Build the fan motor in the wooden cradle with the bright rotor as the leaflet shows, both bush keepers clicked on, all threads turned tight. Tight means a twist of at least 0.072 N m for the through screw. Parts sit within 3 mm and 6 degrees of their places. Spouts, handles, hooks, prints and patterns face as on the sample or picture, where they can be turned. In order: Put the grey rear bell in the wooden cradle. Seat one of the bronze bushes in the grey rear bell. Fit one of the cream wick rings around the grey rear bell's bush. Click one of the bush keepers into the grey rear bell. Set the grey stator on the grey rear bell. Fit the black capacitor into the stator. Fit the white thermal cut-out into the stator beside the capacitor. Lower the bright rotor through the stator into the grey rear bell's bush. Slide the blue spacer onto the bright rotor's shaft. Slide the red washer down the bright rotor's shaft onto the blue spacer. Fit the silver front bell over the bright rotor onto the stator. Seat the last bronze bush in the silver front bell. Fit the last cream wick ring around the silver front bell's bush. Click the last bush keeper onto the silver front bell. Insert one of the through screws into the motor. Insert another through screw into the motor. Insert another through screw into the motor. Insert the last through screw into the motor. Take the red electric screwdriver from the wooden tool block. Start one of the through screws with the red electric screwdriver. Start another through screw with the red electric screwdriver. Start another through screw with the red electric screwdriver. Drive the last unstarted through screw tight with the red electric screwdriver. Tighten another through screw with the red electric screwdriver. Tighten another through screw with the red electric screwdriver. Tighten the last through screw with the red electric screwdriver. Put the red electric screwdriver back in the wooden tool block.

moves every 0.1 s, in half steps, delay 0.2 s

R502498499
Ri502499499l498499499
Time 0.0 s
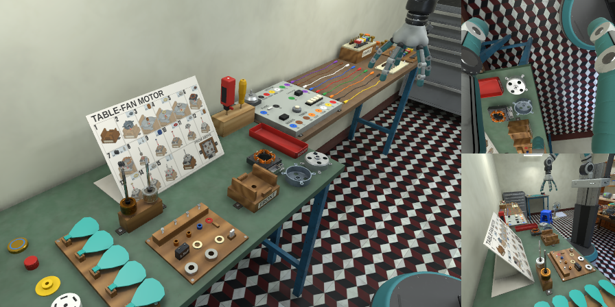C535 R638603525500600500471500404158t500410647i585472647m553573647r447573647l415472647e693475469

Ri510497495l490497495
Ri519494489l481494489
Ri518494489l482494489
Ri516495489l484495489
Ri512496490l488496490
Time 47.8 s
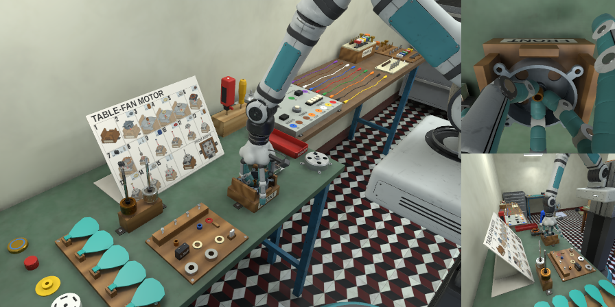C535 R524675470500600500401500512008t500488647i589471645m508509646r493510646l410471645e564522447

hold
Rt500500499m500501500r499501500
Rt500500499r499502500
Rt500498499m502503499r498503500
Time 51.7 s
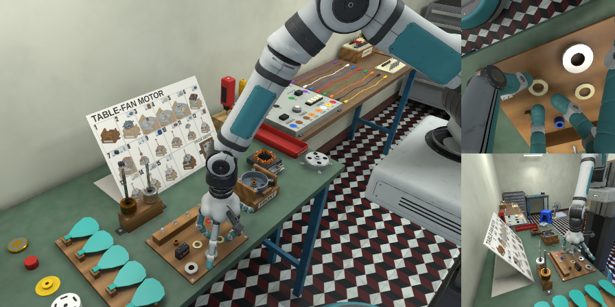C535 R498682420500600500413500549032t500476647i611464630m514519647r486519647l388464630e549530417

hold
hold
Rt500503500i501500499m498497500r502497500l499500499
Rt500505500m497496500r503496500
hold
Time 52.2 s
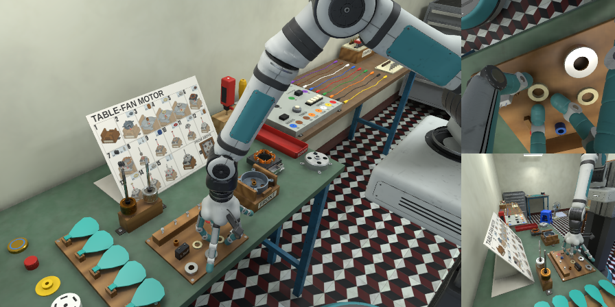C535 R498684420500600500413500549032t500476647i611464630m514519647r486519647l388464630e548532417

Rt500505500i502499498m497496500r503496500
Rt500505500m497496500r503496500
Rt500505500m497496500r503496500
Rt500499500r500500499
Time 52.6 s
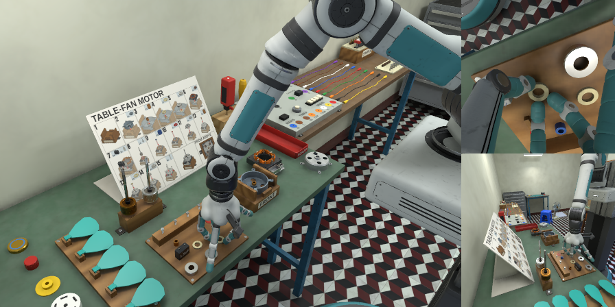C535 R498684420500600500413500549021t500482647i611464631m511515647r489515647l389464631e548532417

Rt500506497i500500499m497495497r504495497l499499499
Rt500506496i499501501l501500500
Rt500508496i498501502m497496497l502500501
Rt500505498i499500501m497497498r503496498l502501502
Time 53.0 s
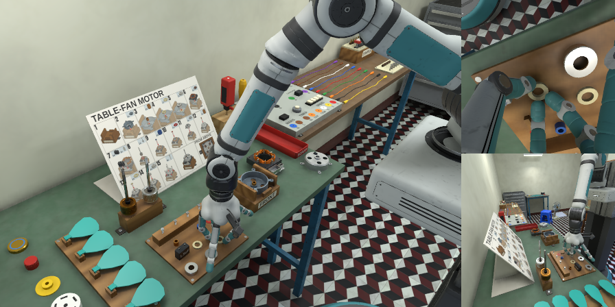C535 R498684420500600500413500549017t500483647i611464631m510513647r490513646l389464631e548532417

R503502499t500504499m498498499l505502504
Rt500504498i499500501m497497498r502497498
R503500499t500505498i498501501m497496498r503496498
R502498501t500506497i498501502m496496497r503495497l505501504
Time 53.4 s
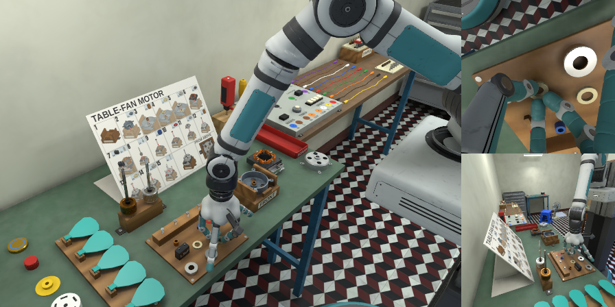C535 R498684420500600500413500549011t500487645i608465633m508511645r492511645l393465634e548532417

R502490501t500507496i498501502m496495497r504495497l505501503
R503480499i495501503m495494496r504494496l505502504
R506464506t500508495i497501502r505494496
R510446515t500509494m494493495r505493495l504501502
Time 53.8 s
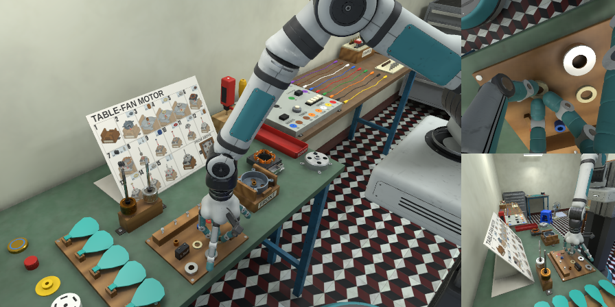C535 R498683420500600500413500549010t500487645i606465635m508511645r492510645l399467638e548531417

R519436535t500510494i495502503m494492495l503501502
R533440557i494502504m494492494r506492494
R541448576498498499500t500511493i494502504m493491494r506491494l504501502
R544456582t500512492i494502504m493491493r507491493
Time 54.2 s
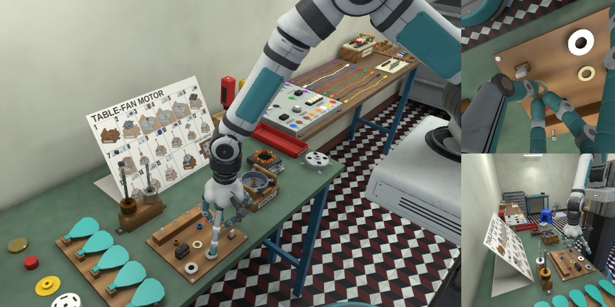C535 R501672425500600500413500548010t500487645i601467638m508511646r492510645l403468641e554523418

R545468585t500513492i495502503m492490493r507490493
R546478586t500514491i495502502l504501502
R547488589
R549500590i496501502m492490492l504501502
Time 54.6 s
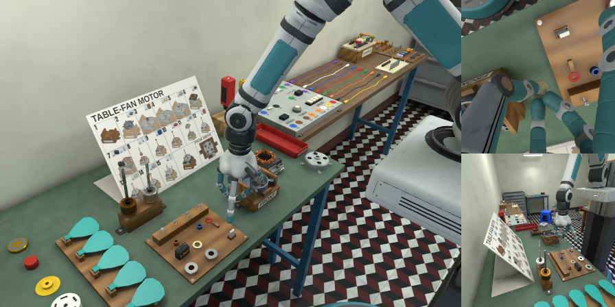C535 R510664443500600499412500548010t500487645i594469643m508511646r492510645l407469643e562515428

R545510588503498499500
R544516582
R537520566
R525526543500500500500
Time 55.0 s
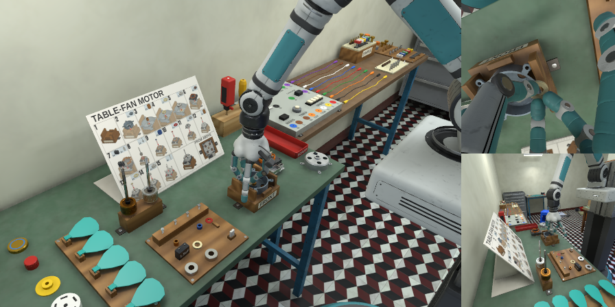C535 R520665462500600500412500547010t500487645i590471645m508511645r492510645l410470645e567514438

R514522520
R505510508
hold
hold
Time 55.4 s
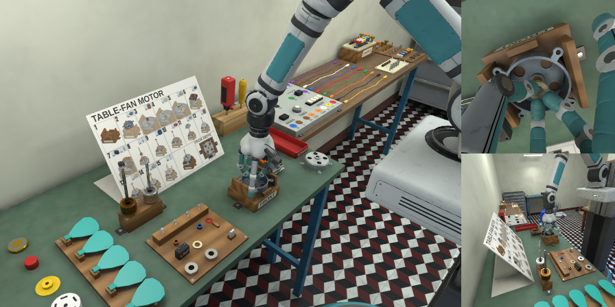C535 R524669470500600499412500547010t500487645i590471645m508511645r492510645l410470645e567517446

R503506499
R502514501
R502514501
R502510501
R504508500
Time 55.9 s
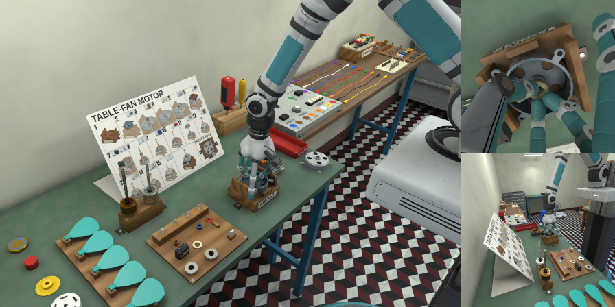C535 R524671470500600500412500547010t500487645i590471645m508511645r492510645l410470645e566519446

R503506499
hold
hold
hold
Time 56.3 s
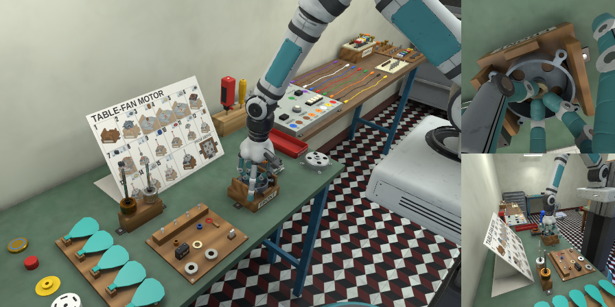C535 R524673470500600500412500547010t500488644i590471645m508511645r492511646l410470645e565520447

hold
R504494500
R504486500
R503486499
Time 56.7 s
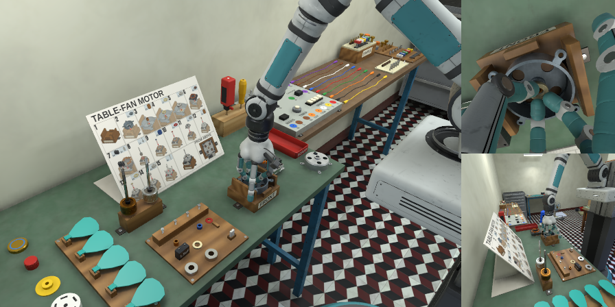C535 R524673470500600500412500547011t500488644i590471645m508512646r492511646l410470645e565520447

hold
hold
hold
R503504499502500504500
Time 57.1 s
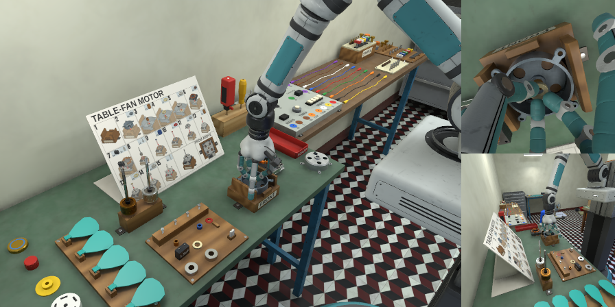C535 R524671470500600500412500547011t500488644i590471645m508511645r491511646l410470645e566519446

R504508498504500505500
R505510496
R503508499
R502506501
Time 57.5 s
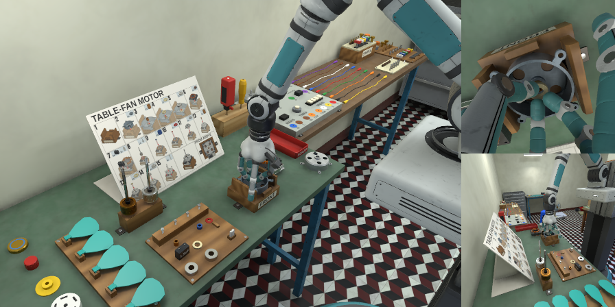C535 R524672470499600501412498547011t500488644i590471645m508511645r491511646l410470645e566519446

hold
hold
hold
R503504499
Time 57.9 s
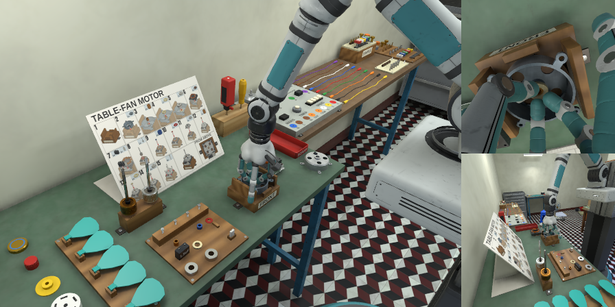C535 R524674470498600502412498547011t500488644i590471645m508511645r491511646l410470645e565520446

R503508499
hold
hold
hold
hold
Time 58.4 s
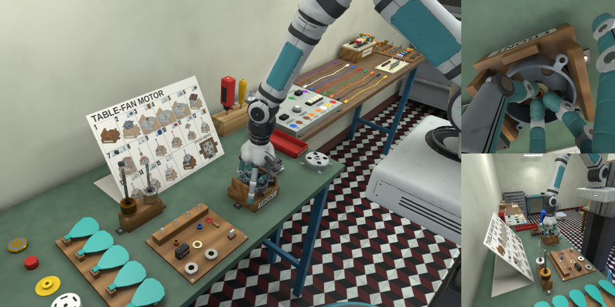C535 R524674470498600502412498547011t500488644i590471645m508511645r491511646l410470645e565520446

Rt500512493m492490493
Rt500506496i508498496m495495496r505495495l492498496
Rt500497500i516495490m501502499r500502499l487496492
Rt500492502i517495489m504506501r497506501l479494486
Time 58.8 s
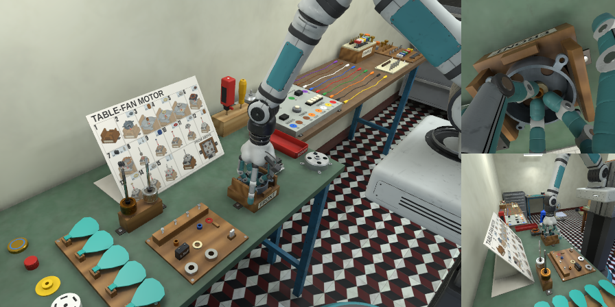C535 R524675470498600502412498547011t500488644i590471645m509511645r491510646l410470645e565520446

R503500502t500491503i513496491m505507502r496507502l483495487
Rt500490503i511496491m504505502r496506502l488496491
R503498499m502503501r498503501
R500492500t500499500
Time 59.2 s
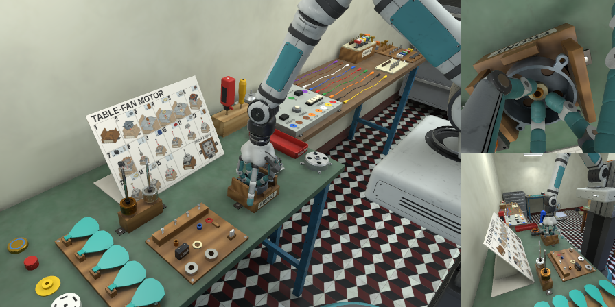C535 R524675470498600502412498547020t500482646i606466635m511515646r490514646l392465634e565521447

R500488500t500502500r498502501
hold
Rr499500500
R504498500
